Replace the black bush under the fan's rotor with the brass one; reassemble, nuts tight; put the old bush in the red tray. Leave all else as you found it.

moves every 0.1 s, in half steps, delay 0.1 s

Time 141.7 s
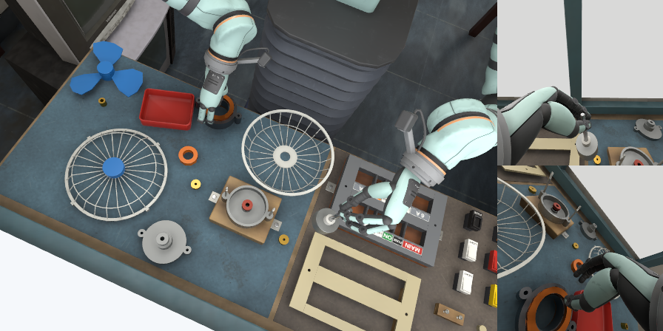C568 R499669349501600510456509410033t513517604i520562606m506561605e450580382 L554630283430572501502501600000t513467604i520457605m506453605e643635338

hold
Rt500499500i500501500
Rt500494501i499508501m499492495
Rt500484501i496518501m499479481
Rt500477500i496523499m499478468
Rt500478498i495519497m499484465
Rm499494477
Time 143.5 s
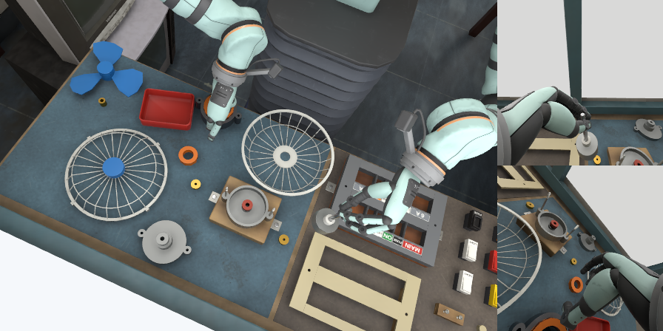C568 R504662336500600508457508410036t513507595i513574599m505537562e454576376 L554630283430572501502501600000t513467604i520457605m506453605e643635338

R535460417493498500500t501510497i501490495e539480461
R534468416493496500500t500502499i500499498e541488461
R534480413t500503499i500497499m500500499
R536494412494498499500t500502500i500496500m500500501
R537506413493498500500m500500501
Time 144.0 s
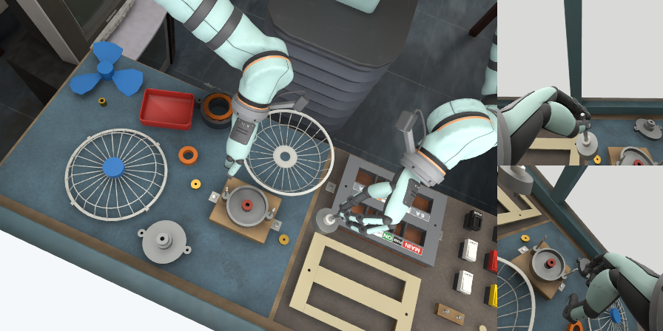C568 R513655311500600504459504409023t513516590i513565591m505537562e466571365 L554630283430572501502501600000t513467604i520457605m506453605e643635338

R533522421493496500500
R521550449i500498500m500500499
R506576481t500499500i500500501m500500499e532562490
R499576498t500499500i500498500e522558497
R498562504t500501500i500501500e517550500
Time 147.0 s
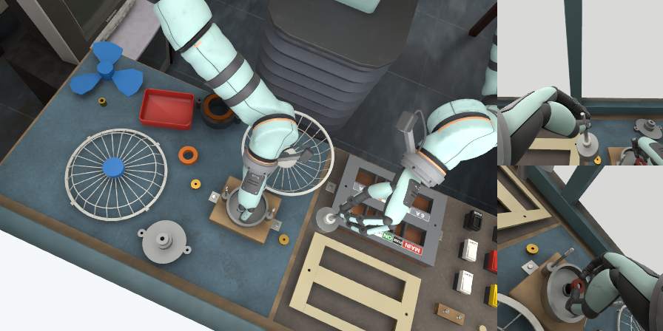C568 R519674297500600501461501408010t515523590i515554592m505537555e480588358 L554630283430572501502501600000t514467604i520456605m506453604e643635338

R493430515t500504498e480446502
R486438529500498500500i501495498m500501499
R472460554500494500500t500505497i501494497m500501498
R457482579500490500500t500506497
R454504591500486500500t500507497i501492496 Lt500488495
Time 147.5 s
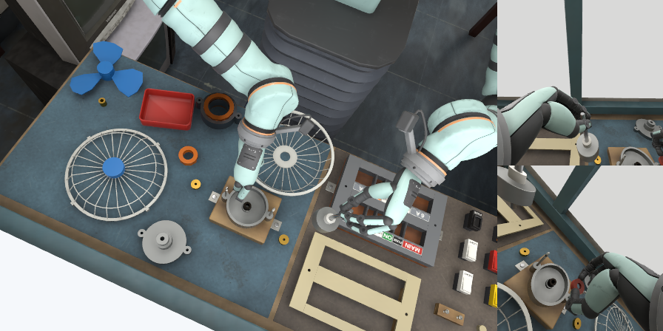C568 R515658305500600500464500407010t515523591i515554592m505538554e471576361 L555630283430572501502501600000t514467604i520456605m506453604e643635338

R454524591500484500500m500500499
R461550576503484500500e456524545
R469572561503484500500t500506497i501493496e472540534
R480584541500488500500t500504498i501495498e487556524
R487588524500492500500t500503498i501496498m500500501e500564514
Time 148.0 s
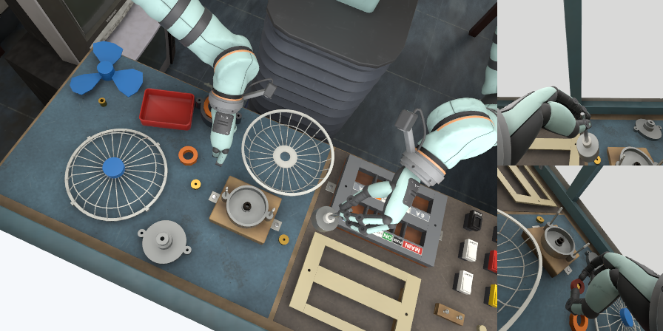C568 R504671325500600500478500402010t515523591i515554592m505538553e456580374 L554630283430572501502501600000t514467604i520456605m506453604e643635338

R495574513i501495498e509556506
R499558506t500504498e513546501
R501540502t500503499e512534499
R501526502t500502499i501497499e510522500
R500512503t500501500i500499500
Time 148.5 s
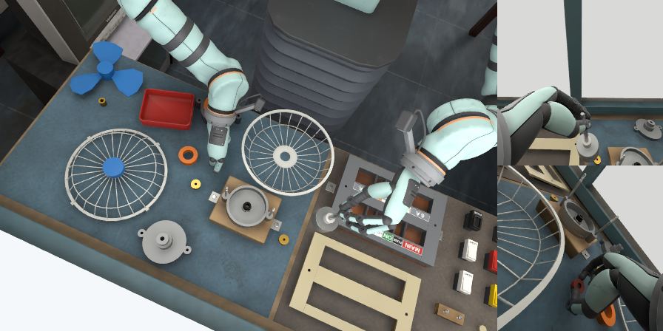C568 R503688327500600500481500402010t515523591i515554592m505538554e458594376 L554630283430572501502501600000t514467604i520456605m506453604e643635338

Rt500499500i500501500
Rt500498500
R501498502t500497500i500502500
Rt500497500i500503500
Rt499495500i499506500m500499502 Lt499488495
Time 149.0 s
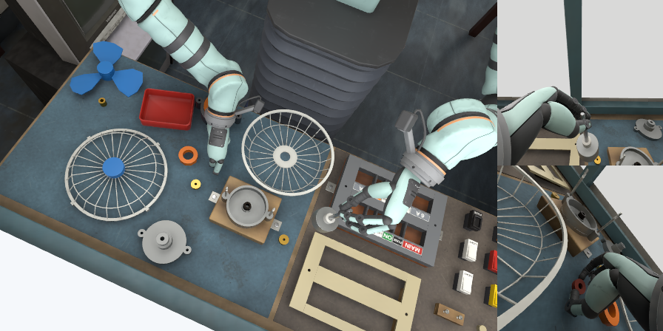C568 R503689327500600500481500402013t514521591i515555592m505538554e459595376 L554630283430572501502501600000t514467604i520456605m506453604e643635338

Rt499497500i499505499m500499505
Rm500499506
Rm500500505
Rt500501500m500500504
hold
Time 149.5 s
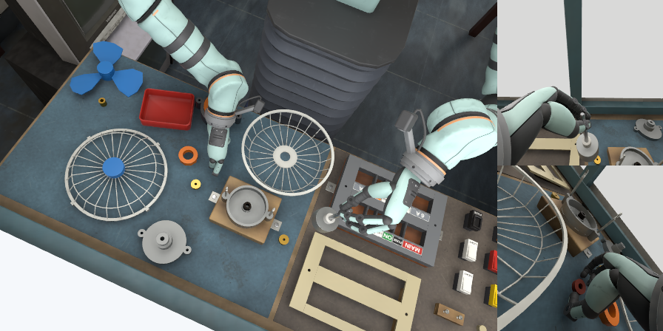C568 R503689327500600500481500402019t514517591i514561591m505536559e459595376 L554630283430572501502501600000t513467604i520456605m506453605e643635338

Rm500500502
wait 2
R501482502
R501462502
R500442503
R500426500t500502500i500497500e486446498
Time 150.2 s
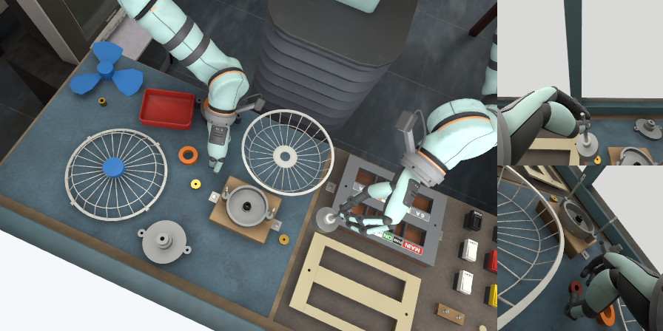C568 R503686327500600500481500402018t514518591i514561591m505537562e458593376 L554630283430572501502501600000t513467604i520456605m506453605e643635338

R506410491498504501500t500501500i500499500e492432489
R514400478496508501500t500503499i500497499m500500499e501434484
R523404462496514501500t500503500i500497500m499500500e513444476
R529416448494518502500t500501499i500498499m500500499e530454462
R541444430494516502500t501500500i500499501m500500501
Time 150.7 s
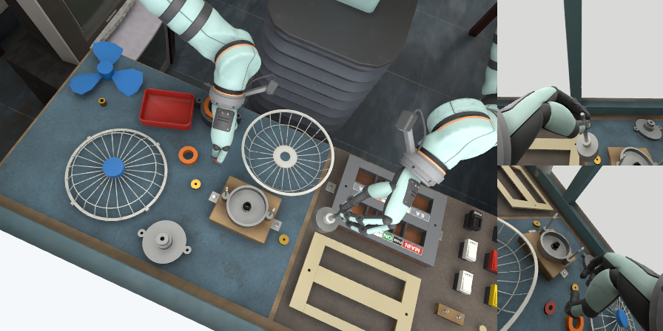C568 R505662322499600498475497403014t514521590i514558591m505537562e457577373 L554630283430572501502501600000t513467604i520456605m506453605e643635338

R548472415495514503500i500499500
R550500411495512503500t500502499i500497499m500500499
R546524419496510501500t499500500i500499500m500501500
R528556449496506501500t500503500i500498500m500500499e558554472
R511584480t500501501i500501501m500500501e541566489
